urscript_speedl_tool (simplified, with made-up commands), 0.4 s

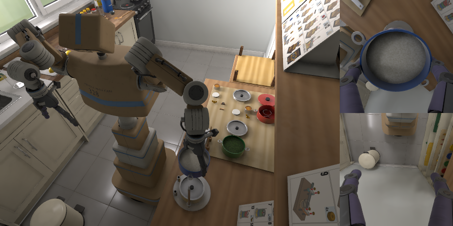R -489 566 505, 0 100 0, 95 0 -32, 126, tips 0 -74 146, 0 74 147. L 46 659 357, 0 100 0, 43 0 -90, 113, tips 0 65 147, 0 -65 147. Base. Camera 957, -5 74 67, 100 7 0

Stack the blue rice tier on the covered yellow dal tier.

right: speedl(in_tool([0.003, -0.001, -0.001, 0.00, 0.00, 0.00]), a=5)
right: rq_move(0)
right: set_thumb([0.000, 0.000, 0.000])
right: set_index([0.000, 0.000, 0.000])
left: speedl(in_tool([0.001, -0.003, -0.001, 0.00, 0.00, 0.00]), a=5)
left: rq_move(55)
left: set_thumb([0.000, 0.000, 0.000])
left: set_index([0.000, 0.000, 0.000])
set_base([0.038, 0.000, 0.000])
